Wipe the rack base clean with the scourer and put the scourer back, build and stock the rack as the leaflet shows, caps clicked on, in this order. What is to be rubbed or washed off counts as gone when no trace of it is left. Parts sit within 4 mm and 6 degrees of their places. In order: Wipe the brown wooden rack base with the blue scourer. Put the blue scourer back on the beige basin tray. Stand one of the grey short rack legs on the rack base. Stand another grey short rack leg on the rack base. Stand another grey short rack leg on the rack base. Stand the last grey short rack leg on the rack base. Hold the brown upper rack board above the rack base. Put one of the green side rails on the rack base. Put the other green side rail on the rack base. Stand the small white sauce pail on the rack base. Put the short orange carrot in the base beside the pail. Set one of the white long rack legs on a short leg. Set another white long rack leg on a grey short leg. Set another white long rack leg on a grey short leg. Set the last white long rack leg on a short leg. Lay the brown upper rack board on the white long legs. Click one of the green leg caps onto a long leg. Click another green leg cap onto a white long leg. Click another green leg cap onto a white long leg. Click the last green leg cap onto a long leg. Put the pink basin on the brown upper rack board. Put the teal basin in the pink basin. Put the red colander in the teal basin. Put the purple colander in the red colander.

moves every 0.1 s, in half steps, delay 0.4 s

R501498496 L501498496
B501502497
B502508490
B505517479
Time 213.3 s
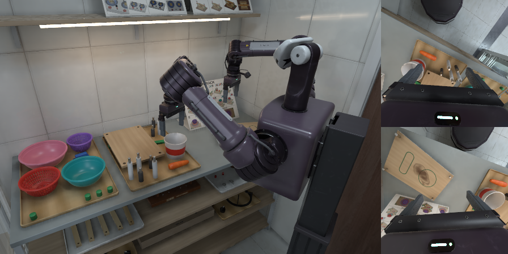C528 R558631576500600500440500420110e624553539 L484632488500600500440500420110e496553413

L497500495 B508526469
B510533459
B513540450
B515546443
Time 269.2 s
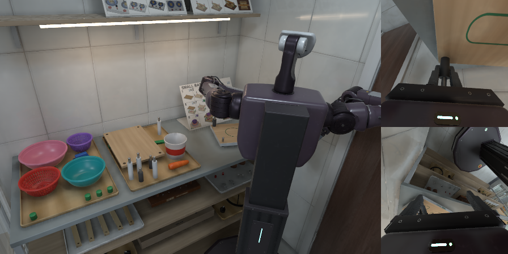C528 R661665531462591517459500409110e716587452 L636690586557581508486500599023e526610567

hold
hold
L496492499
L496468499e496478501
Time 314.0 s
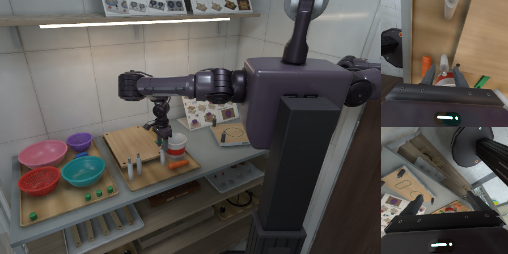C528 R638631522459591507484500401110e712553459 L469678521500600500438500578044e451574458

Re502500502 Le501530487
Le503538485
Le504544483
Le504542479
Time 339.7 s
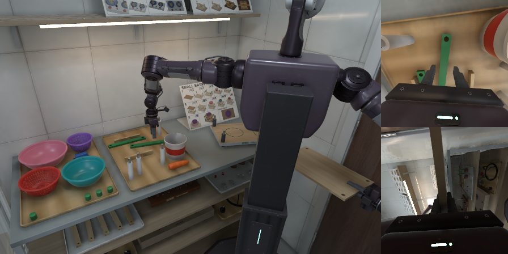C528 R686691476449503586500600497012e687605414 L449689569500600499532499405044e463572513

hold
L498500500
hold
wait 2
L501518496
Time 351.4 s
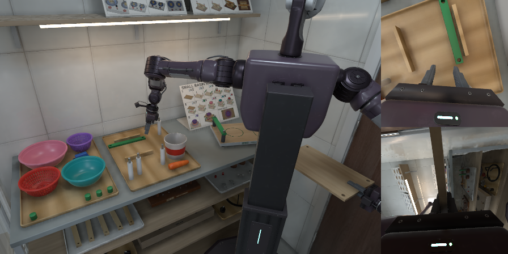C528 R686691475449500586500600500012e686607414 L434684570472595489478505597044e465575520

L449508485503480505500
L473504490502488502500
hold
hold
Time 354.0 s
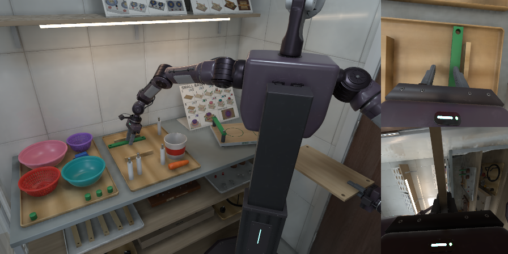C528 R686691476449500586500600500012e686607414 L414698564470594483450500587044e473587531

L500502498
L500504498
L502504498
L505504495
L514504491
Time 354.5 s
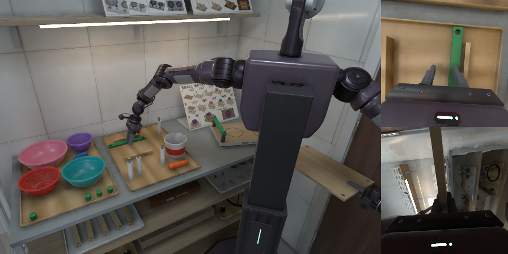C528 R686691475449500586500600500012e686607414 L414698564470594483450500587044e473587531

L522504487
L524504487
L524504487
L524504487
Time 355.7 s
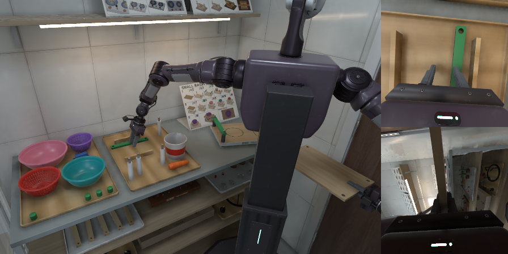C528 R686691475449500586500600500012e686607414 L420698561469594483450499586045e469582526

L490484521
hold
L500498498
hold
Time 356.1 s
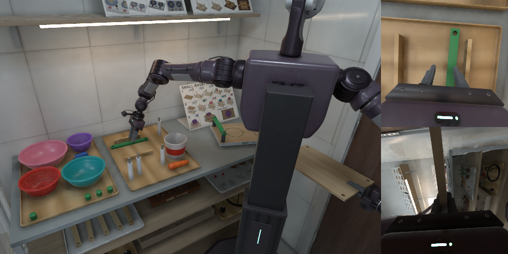C528 R686691475449500586500600500012e686607414 L418691566471594482451501587044e470581528

hold
hold
L493508508502500502500
L488520513
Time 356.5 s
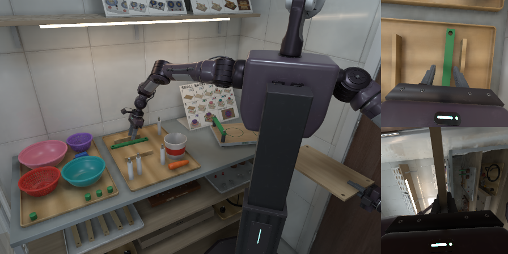C528 R686691475449500586500600500012e686607414 L418690567471594482450501587044e470581528

L492532508502502502500
L498538500
L502534498
L502524498500500500460
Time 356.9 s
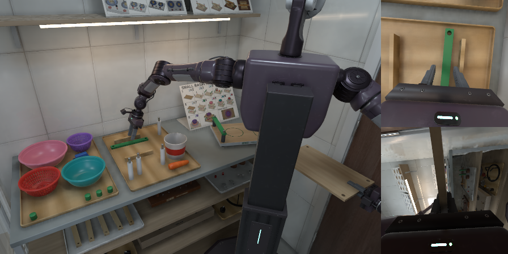C528 R686691475449500586500600500012e686607414 L416693568471594483450500587044e472584531

L500514498500500500460
L500504498500500500460
L500500498
hold
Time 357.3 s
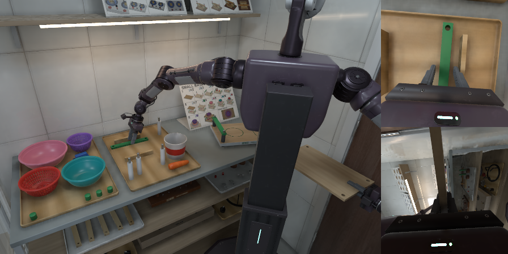C528 R686691475449500586500600500012e686607414 L416700569470594484451500587044e476590534

L500498498500500500464
hold
hold
hold
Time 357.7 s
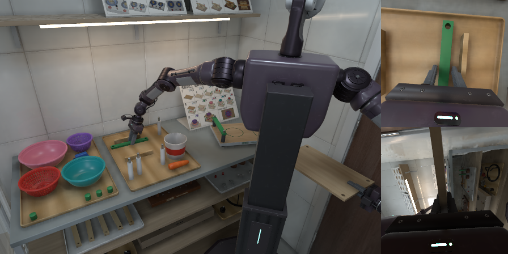C528 R686691475449500586500600500012e686607414 L416701569470594483451500587025e477591534

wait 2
L503470497
L508442498500502500500
L533438503500508500500
L563450509500516500500
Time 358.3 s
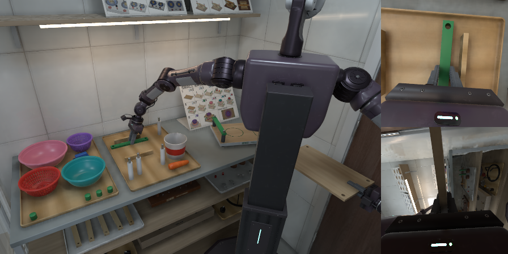C528 R686691475449500586500600500012e686607414 L416701569470594483451500587025e477591534

L583456514500520500500
L594462516500524500500
L598466517500526500500
L600466517500524498500
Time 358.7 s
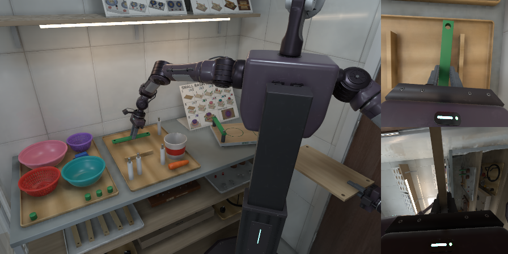C528 R685691475449500586500600500012e686607414 L423689570469594485457500590025e469579526

L600466515500524498500
L598468515500526500500
L598468517500526500500
L600470517500524500500
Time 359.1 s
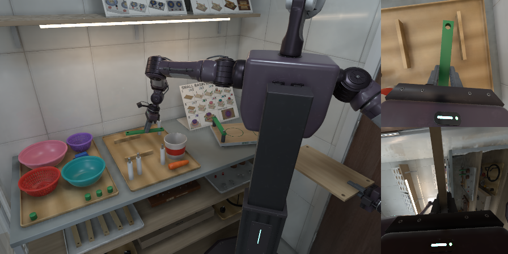C528 R686691476449500586500600500012e686607414 L444681574467594492474499597025e465574520

L600472517500526500500
L600472517498526500500
L602478516498526498500e520502543
L602482516500526498500e527500547
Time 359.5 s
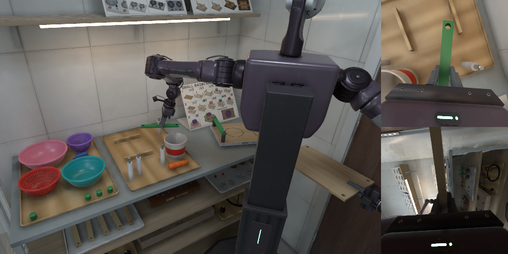C528 R686691475449500586500600500012e686607414 L466674579466594499494499600025e465573521

L600486517500526500500
L602492516500526500500
L604494518500526500500e544500562
L604494516500526500500e554482568
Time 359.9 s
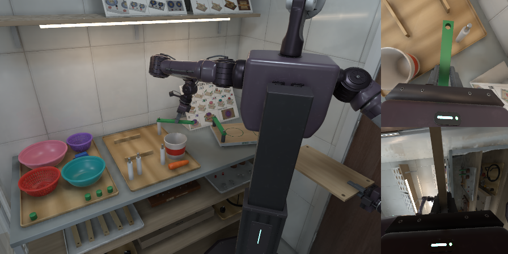C528 R686691476449500586500600500012e686607414 L489669583466594505514500599025e470574529

L604494518500526500500e563472570
L604496516500526498500e572468566
L604496516500526498500e579464562
L600496517500526500500e582478556
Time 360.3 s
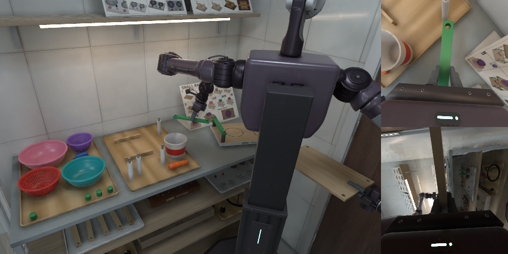C528 R686691475449500586500600500012e686607414 L512668588468594512534500594025e479573542

L602498518500528500500e586480549
L604500518500528500500e589482542
L602496518502526500500e583492533
L602498516502526498500e582502527
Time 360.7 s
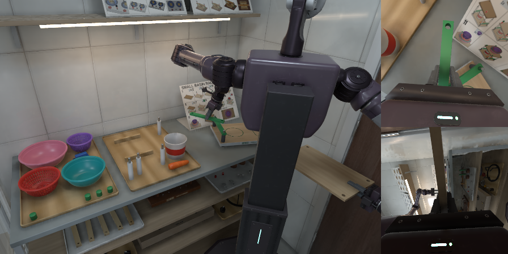C528 R686691475449500586500600500012e686607414 L535667592471594518552500585025e496567556

L602498516500526498500e582502521
L602498516500528500500
L602498516500528500500
R498494498507500503500 L604498516500526498500
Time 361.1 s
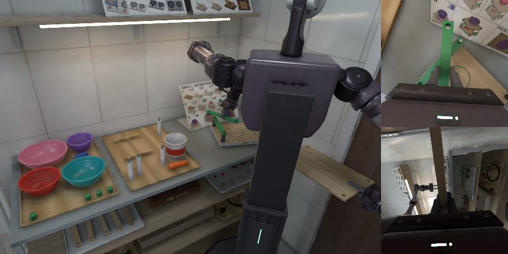C528 R686691475449500586500600500012e686607414 L559667597475594523568500573025e515565564

L604498516502526498500
L602498516502526500500
L602498516500526500500
L602498516500528498500e589506485
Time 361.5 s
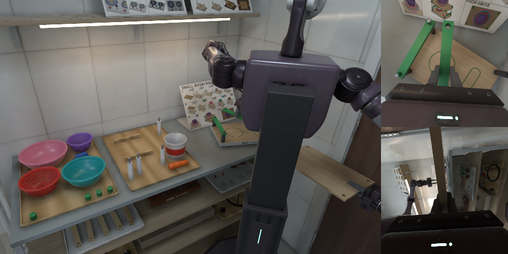C528 R686691475449500586500600500012e686607414 L582668601480594527582501557025e533566567

L604496516502528498500e586512479
L602496516502526500500
L593500512502524500500
L578502511502520498500
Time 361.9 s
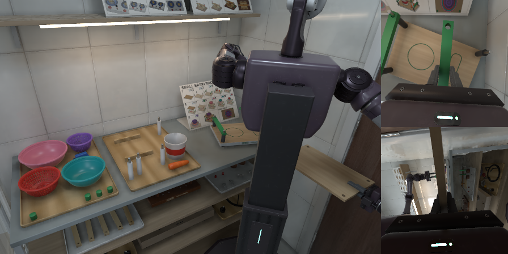C528 R686691475449500586500600500012e686607414 L605668605486594530592501539025e552568565

L549516508502514498500
L519528504
L504522499
L496506499500500500500
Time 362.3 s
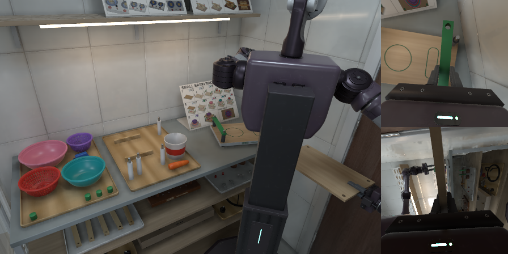C528 R686691475449500586500600500012e686607413 L627668609492594533598500522025e570573558

hold
hold
L497498497
hold
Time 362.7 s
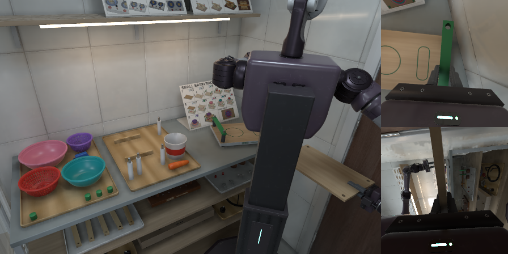C528 R686691475449500586500600500012e686607413 L630672610493594533598500519025e574576556

L495500497
L493504497
L494508499500502500500
L494510499
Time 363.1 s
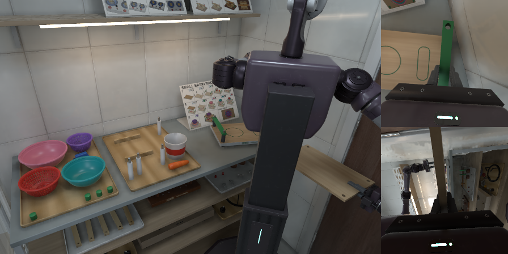C528 R686691475449499586500600500012e686607413 L630672610493594533598500519025e574577556

L497508497
L498508498e507518492
L496508499e503520493
L495512497
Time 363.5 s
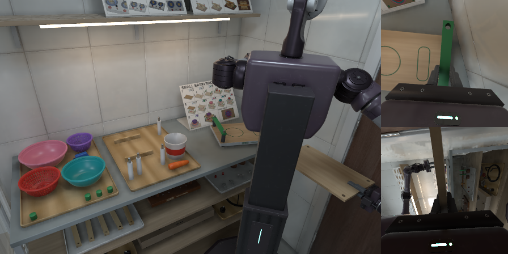C528 R686691475449499586500600500012e686607413 L629675610493594533598501518025e574578556

R498498500500500500500 L496498499
hold
hold
hold
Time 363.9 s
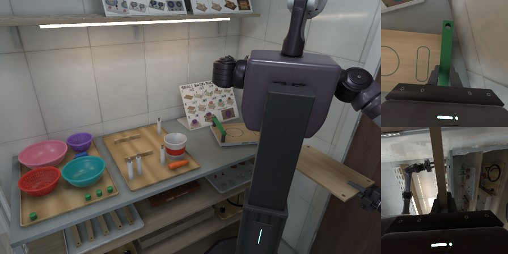C528 R686691475449499586500600501012e686607414 L629675610494594533598500518025e574580555

hold
hold
L495496497
L493492495
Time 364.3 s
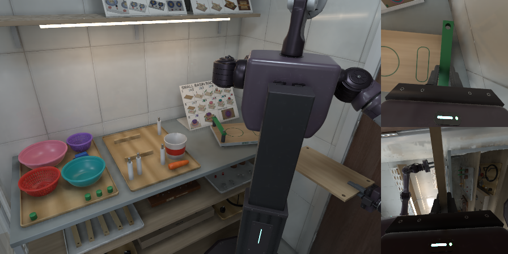C528 R686691475449502586501600498012e687606414 L629675610493594533598501518025e573580556

L491488496502498498500
L493490495
hold
L497502497
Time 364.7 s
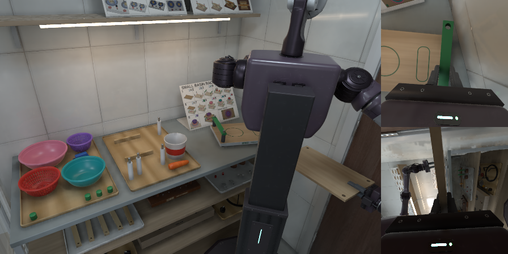C528 R686691475449502586501600498012e687606414 L629675610493594533598500518025e573579556

L497508497
L497510497
L496508499
L496512499
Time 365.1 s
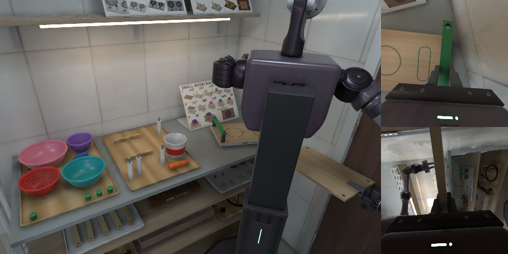C528 R686691475449502586501600498012e687606414 L629674609494594534598499519025e571578557

R498498500500500500500 L498498498
L496498499
hold
hold
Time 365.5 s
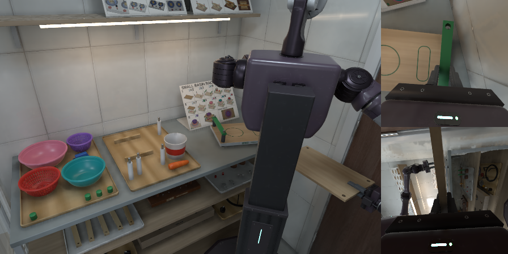C528 R686691475449502586501600499012e687606414 L629675609494594534598499519025e572579557

hold
hold
hold
hold
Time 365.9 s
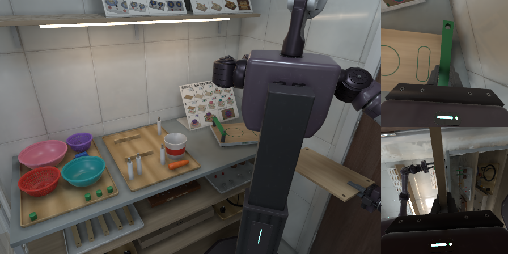C528 R686692476449504586502600496012e687605414 L629675609494594534598499519025e571579557

hold
L499494496498502500500
L501490496
L501490496
hold
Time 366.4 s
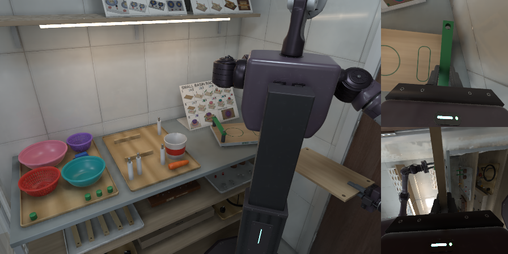C528 R686692475449504586502600496012e687605414 L628675609494594534598499519025e571579557

L497502497
L496506499
L496508499
L496508499
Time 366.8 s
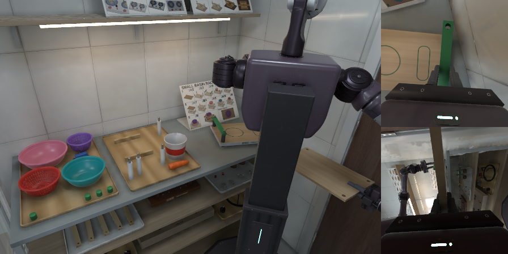C528 R686692475449504586502600496012e687605414 L629674609494594533598500518025e572579557

L497512497
L497518497
R498498500500500500500 L496498499500500500500
L495498497
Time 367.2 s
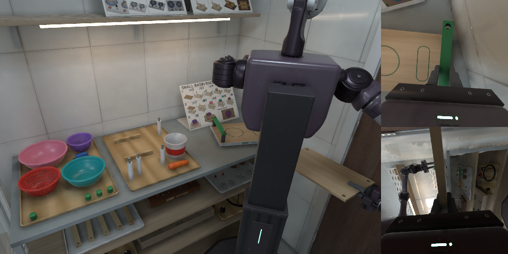C528 R686692475449504586502600496012e687605414 L629675609494594534598500518025e572579556

hold
L497498497
hold
hold
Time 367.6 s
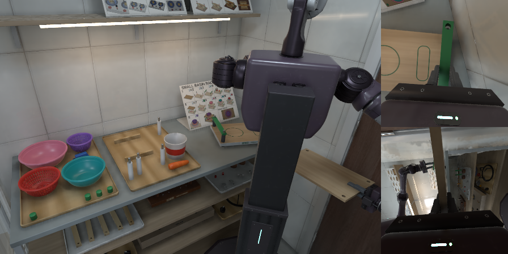C528 R686693475449507586503600494012e688603413 L629675609494594534598500518025e572580556

hold
L495498497498500500500
L496494499
L495490503
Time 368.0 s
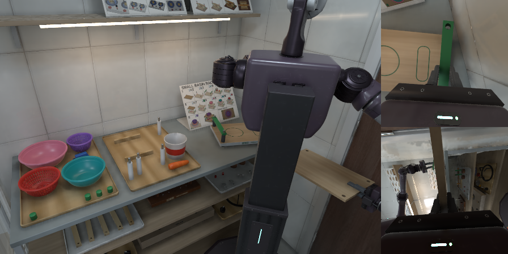C528 R686692475449507586503600494012e688604413 L629675609494594534598500518025e572579556

hold
L496494501
L498500498
L497504497
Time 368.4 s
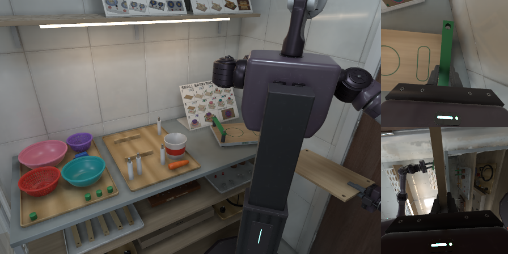C528 R686692475449507586503600494012e688604413 L629674610493594533598500518025e573579556

L495508497
L496510499
L495512497
R498498500500500500500 L496498499500500500500
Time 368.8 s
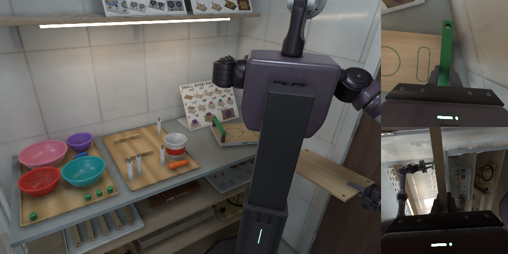C528 R686692475449507586503600494012e688604413 L629675610493594533598500518025e573580556

hold
hold
L497498495
hold
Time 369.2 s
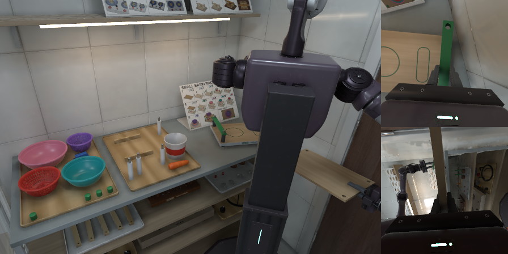C528 R686693475450508586504600493012e689603413 L629675610493594534598500518025e573580556

hold
hold
hold
L497498497498500498500
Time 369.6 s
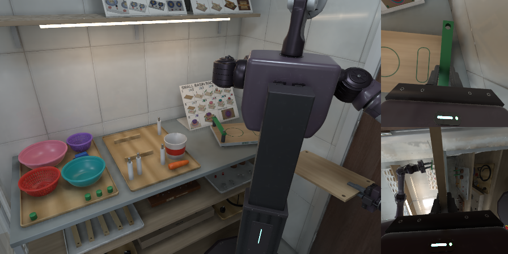C528 R686693475449509586504600492012e689603413 L629675610493594534598500518025e573580556

L499494496
L501490494498500498500
L501490496
hold
L498500498
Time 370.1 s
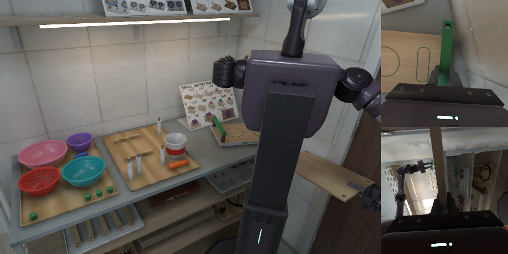C528 R686693475449509586504600492012e689603413 L629675610494594533598500519025e573580556

L496506499
L495508497
L495510497
L495512495
